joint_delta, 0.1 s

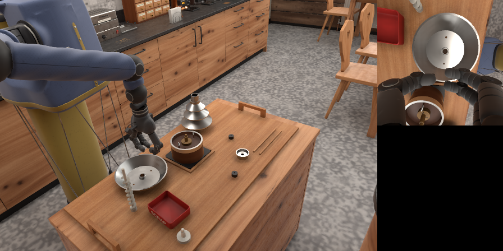R joints 107 34 -118 122 -67 1 4, 626 -138 136, 2 0 -100, -99 15 -2, 16, tips 0 -20 156, 15 18 158, -15 19 158. Torso joints 717. Base. Camera 1296 -821 863, -47 69 -55, 85 51 -8

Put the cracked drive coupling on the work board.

R503452519464495528517504t500497503i500503502m500503502 B500500500
